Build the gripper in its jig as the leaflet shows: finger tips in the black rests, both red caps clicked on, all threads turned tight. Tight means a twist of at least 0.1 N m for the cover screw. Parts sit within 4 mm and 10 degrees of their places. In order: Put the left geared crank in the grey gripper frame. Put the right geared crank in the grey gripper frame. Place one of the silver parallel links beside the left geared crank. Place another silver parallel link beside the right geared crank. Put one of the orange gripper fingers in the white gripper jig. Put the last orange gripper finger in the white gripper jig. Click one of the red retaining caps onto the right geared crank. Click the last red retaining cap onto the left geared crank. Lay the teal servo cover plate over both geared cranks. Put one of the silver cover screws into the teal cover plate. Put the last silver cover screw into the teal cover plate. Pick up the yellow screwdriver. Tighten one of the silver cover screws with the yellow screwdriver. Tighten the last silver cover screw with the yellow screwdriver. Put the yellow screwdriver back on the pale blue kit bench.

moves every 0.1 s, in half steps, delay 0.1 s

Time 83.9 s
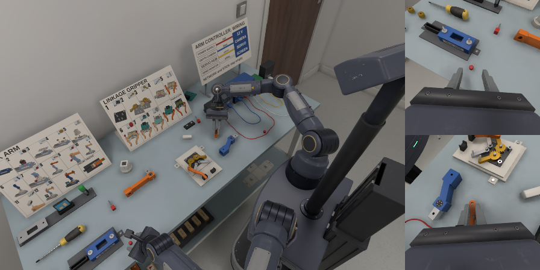C550 R507746457493579439402508521013e589692484 L422742321437572529543501590046e514675254

R516472474530536450500
R513476473532540453500
R511480473538544459500
R508482473542546463500
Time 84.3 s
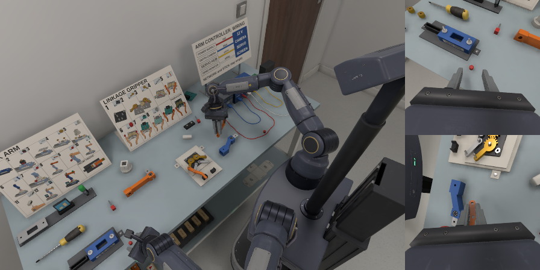C550 R510740452509589455418533548013e582678478 L422742321437572529543501590046e514675254

R505486476545548469500
R501490477544550477500
R498494477547552486500
R496496479548552493500
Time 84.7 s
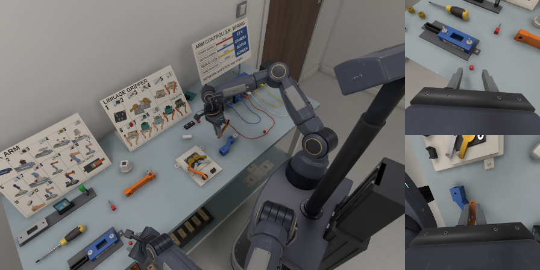C550 R510737447519596479449528581013e576665469 L422742321437572529543501590046e514675254

R492496480548554498500
R491496481547556505500
R488496481546556514500
R485498478545556521500
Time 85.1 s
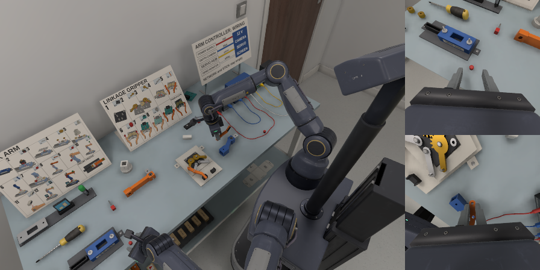C550 R508736442518598505485497599013e570656459 L422742321437572529543501590046e514675254

R481498477540554528500
R479498478536554532500
R478498477533554538500
R478498474529552542500
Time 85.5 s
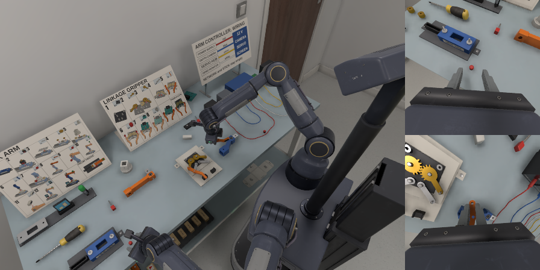C550 R504736438507595530527470591013e566648447 L422742321437572529543501590046e514675254

R478498471526550547500
R478500468523548553500
R478502465517546556500
R478502463510542557500
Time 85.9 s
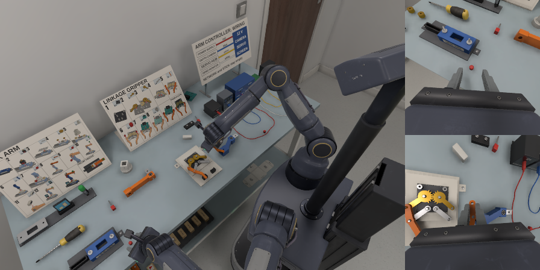C550 R498736432490587548567470568013e563644436 L422742321437572529543501590046e514675254

R480504464504536551500e481498460
R484508466502528542500e478506465
R491520473501516524500
R496530479
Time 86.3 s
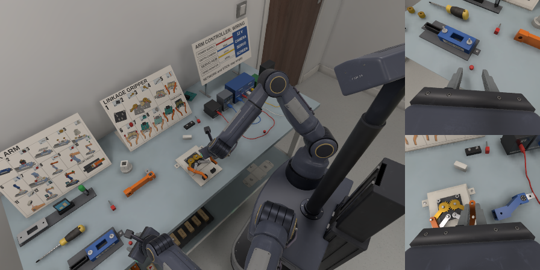C550 R494737424474578557588496547013e559643427 L422742321437572529543501590046e514675254

R499520490
hold
hold
hold
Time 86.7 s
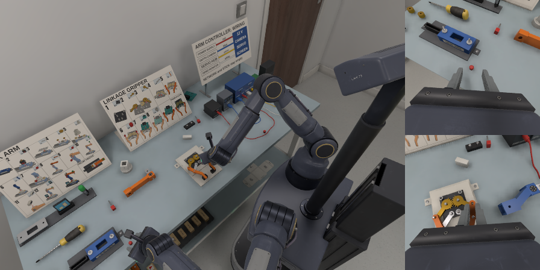C550 R493742421472577558590500544013e556645424 L422742321437572529543501590046e514675254

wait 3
R503502500501500501500
R501506499501502501500
R501506499
R500504500
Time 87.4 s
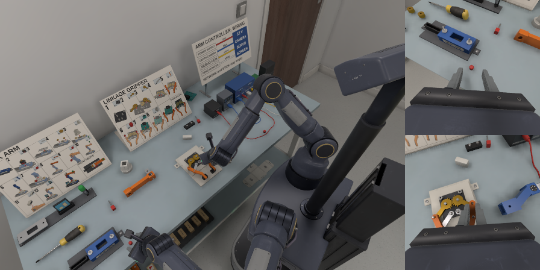C550 R493742421472576558590500544013e555646424 L422742321437572529543501590046e514675254

R501504501
R503504500
R504504502
R503504500
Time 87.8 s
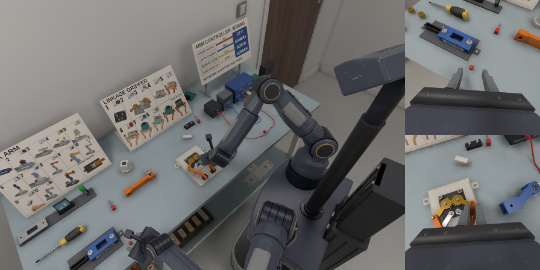C550 R493744421472576558590500543013e555646423 L422742321437572530543501590046e514675254

R501504501
R501504501499498501500
R504506502
R504506502500498500500
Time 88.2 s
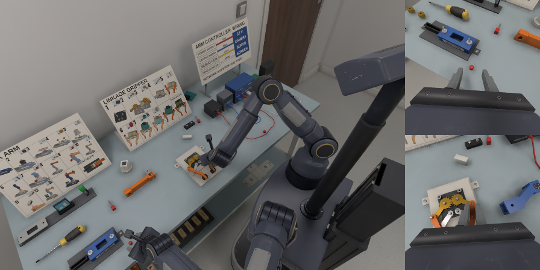C550 R492745421472576558590500544013e554647424 L422742321437572530543501590046e514675254

R503508500
R501508501
hold
R503502500
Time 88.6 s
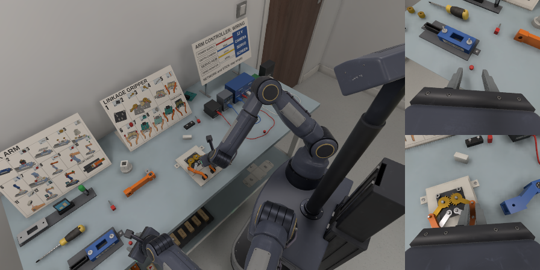C550 R493746421471576558589500545013e553647424 L422742321437572530543501590046e514675254

hold
hold
R503502500500500500515
hold
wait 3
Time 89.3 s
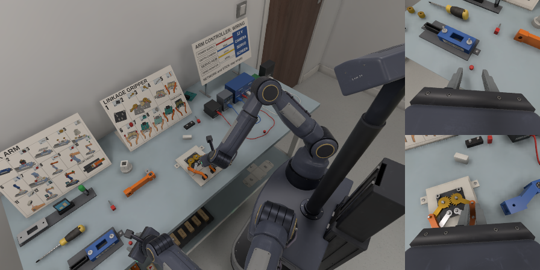C550 R493746421471576558590500545013e553648423 L422742321437572530543501590046e514675254

hold
hold
hold
R503488500 L490512504500500500484
R503476503 L477528508
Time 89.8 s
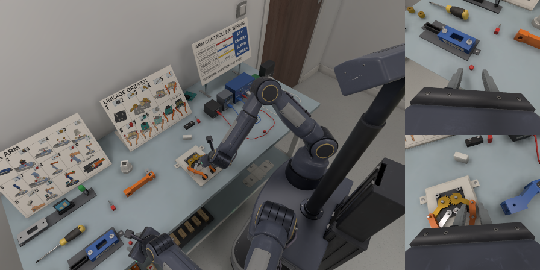C550 R493747421471576558589500545028e553648423 L422742321437572529543501590046e514675254

R504460518497494500500 L471536511501500499500
R506450538496486498513 L474536513
R511448567496476498500 L478528512
R512452585496470498500 L484518509
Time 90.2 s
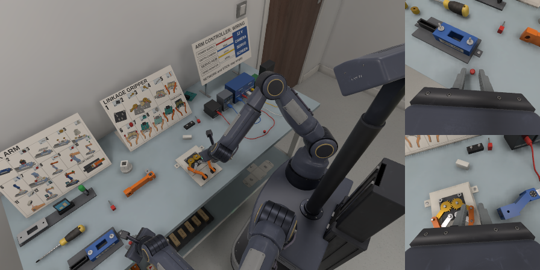C550 R493740425469577556587500549028e560643428 L416749323438572530543499590030e508681256

R513458601494466497500 L491510505
R514462602493464496500
R516466604494464494500 L503498500
R514464605496464496500
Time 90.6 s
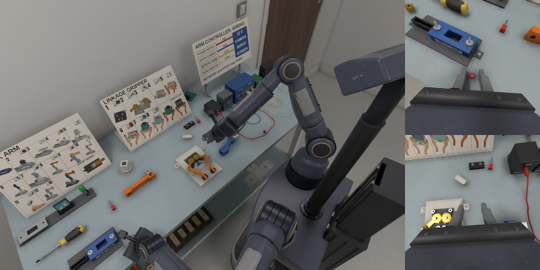C550 R495731444459580544574500568041e578637441 L413752324438572530543500590030e505684257

R513466604496464496500
R516466604496464496500
R516466604496464496500
R516466601497464494500
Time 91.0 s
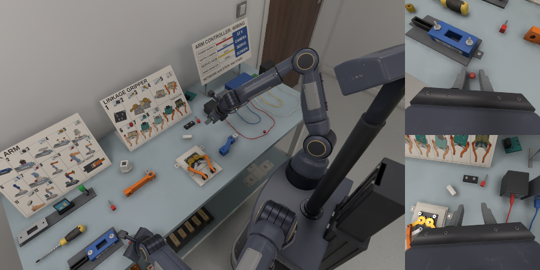C550 R498724466453583530554500584041e594637452 L413752324438572530543500590030e505684257

R516466604497462494500
R516468601497464494500
R519468601497464494500
R517468599500464494500
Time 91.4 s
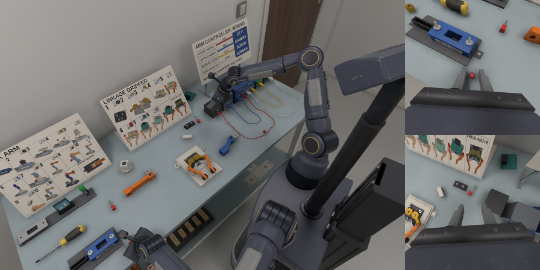C550 R501717488451586515531501595041e604645464 L413752324438572530543500590030e505684257

R517470594500466494500
R513474581500472494500
R511478564500480497500
R509484547501486499500
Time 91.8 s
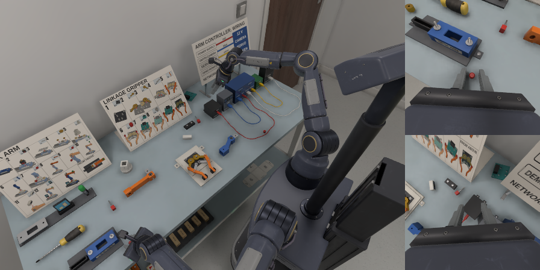C550 R504711507453588503508501600041e604656473 L414752324438572530543500590030e505684257

R506490527
R503496509
hold
hold
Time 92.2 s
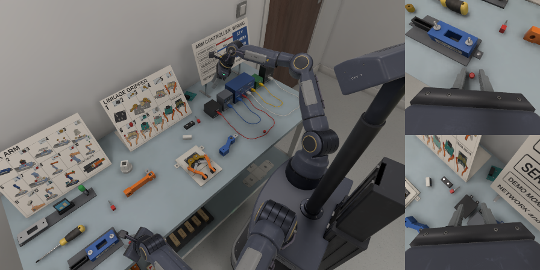C550 R505709514453588500502501600041e601660475 L414752324438572530543500590030e505684257

hold
hold
L501496499
hold
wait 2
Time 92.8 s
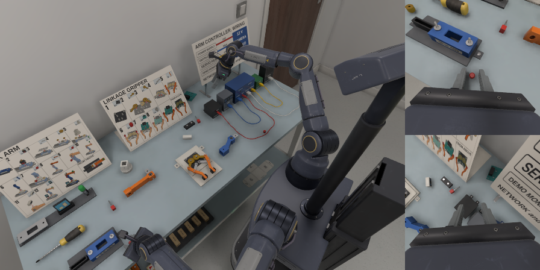C550 R505709514453588501502500600041e601660475 L413752324438572530543500590030e505684257

L503498500500500500470
hold
hold
hold
hold
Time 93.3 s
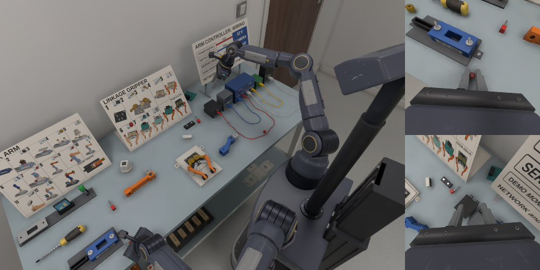C550 R505709514453588501502500600041e601660475 L414752324438572530543500590013e505684257

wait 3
L501488499
L503476500e504494499
L507454504
L512438513
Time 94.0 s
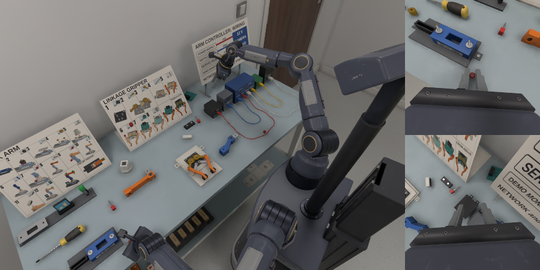C550 R505709514453588501502500600041e601660475 L414748324438572530543499590013e506683257

L527432535
L547440558
L560460578e495458524
L566478587e484476524
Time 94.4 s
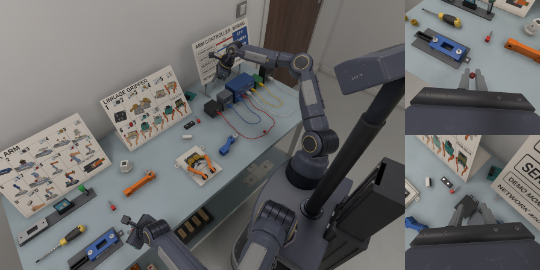C550 R505709514453588501502500600041e601660475 L421736333438572530543500590013e508672259

L567492585e474488528
L570496588e465492533
L567498588e457500538
L567498588e449504545
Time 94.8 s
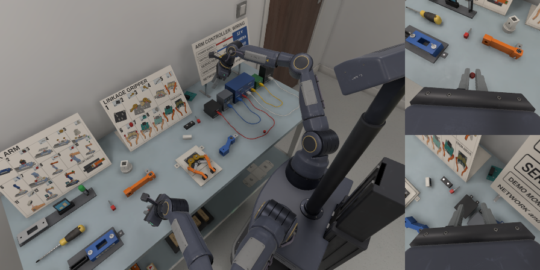C550 R505709514453588501502500600041e601660475 L434734351438572530543500590013e503669265

L568500590e442506555
L567500585e440506565
L570500588e437506576
L568498587e438508586
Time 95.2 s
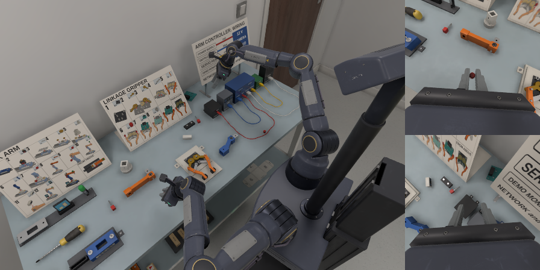C550 R505709514453588501502500600041e601660475 L448734370438572530543500590013e492669276

L568498590e439510599
L567500588e445510607
L568500587e452510615
L570498588e460514626
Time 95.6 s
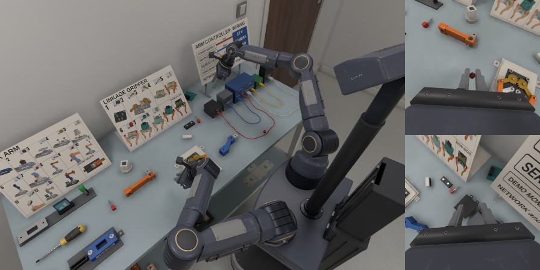C550 R505709514453588501502500600041e601660475 L462735388438572530543500590013e480671295

L568498587e471516629
L570500588
L568500587
L567504585
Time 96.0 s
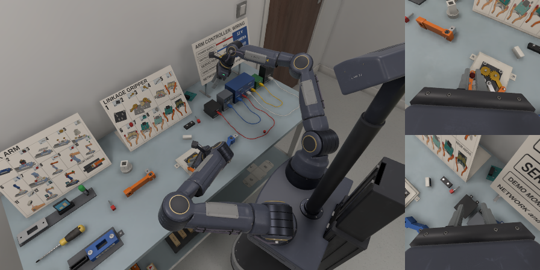C550 R505709514453588501502500600041e601660475 L476735407438572530543500590013e473673321

L560510575e508520611
L551518565e510528595
L534528545e509532571
L521532525
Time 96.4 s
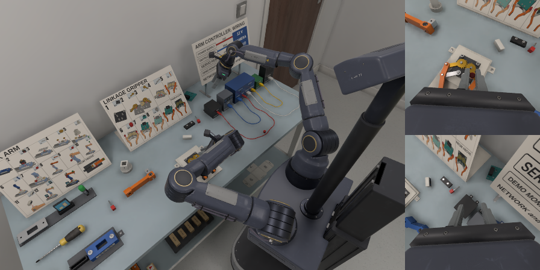C550 R505709514453588501502500600041e602660475 L488738422438573529543500590013e475677345

L510522507
hold
L501498499
hold
hold
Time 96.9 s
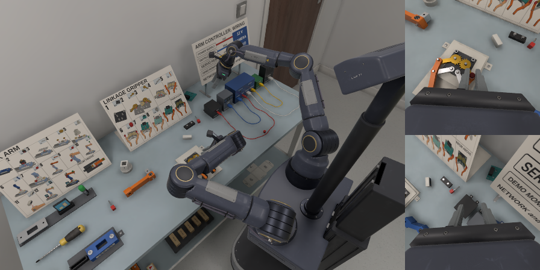C550 R505709514453588501502500600041e602659475 L490742424438572530543500590013e476680351

L500498497
hold
hold
hold
hold
hold
L500500497
hold
hold
L500498497
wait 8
L503500497
L504502496
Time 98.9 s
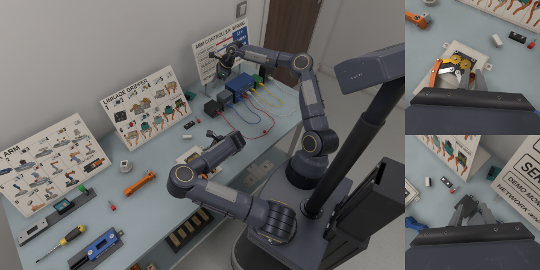C550 R505709514453588501502500600041e602660475 L489742424438572530543500590013e475680350

L504504496
L503504497
L501504499
L501504499
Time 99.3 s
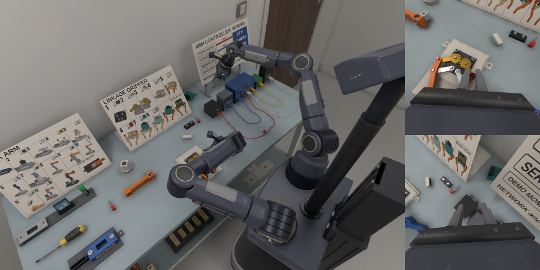C550 R505709514453588501502500600041e602660475 L490743424438572530543500590013e475681351

L501506499
L500508497
L500510497
L500510497
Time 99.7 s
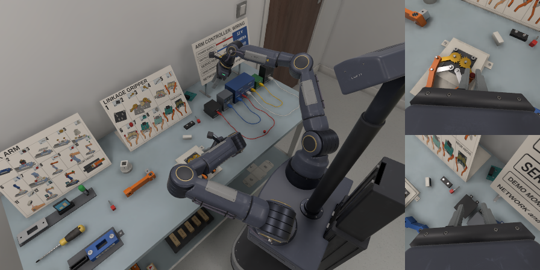C550 R505709514453588501502500600041e602660475 L490744424438572530543500590013e475681351

L501512499
L501514499
L500514497
L500514497500500497500
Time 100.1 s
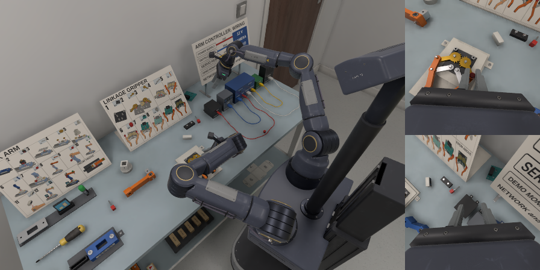C550 R505709514453588501502500600041e601660475 L490744424437571530543500590013e476682352

R501498499
hold
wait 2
L500508497
L500502497
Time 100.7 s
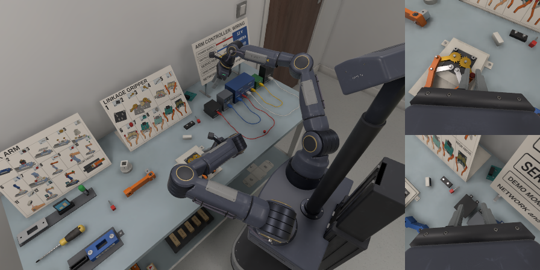C550 R506709514453588501502500600041e601660475 L490744424437571530543499590013e475682352

L500496497
L500494497
hold
hold
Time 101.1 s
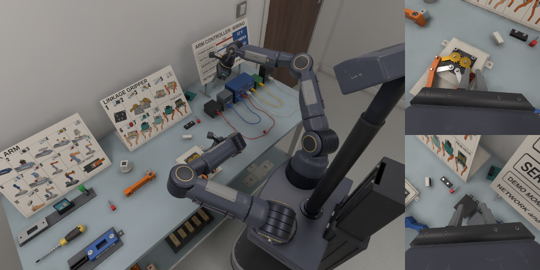C550 R506709514453588501502500600041e602660475 L490744424438572530543499590013e475681351

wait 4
L501500499
L501504499
hold
hold
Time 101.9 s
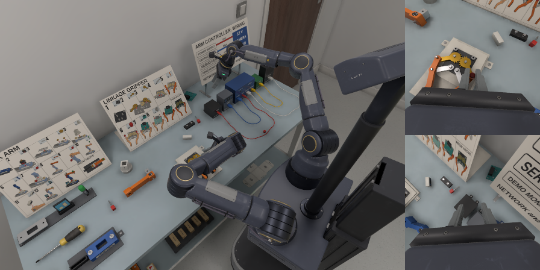C550 R506709514453588501502500600041e602659475 L490744424438572530543500590013e475681351

L500500497
hold
L500500497500500500515
hold
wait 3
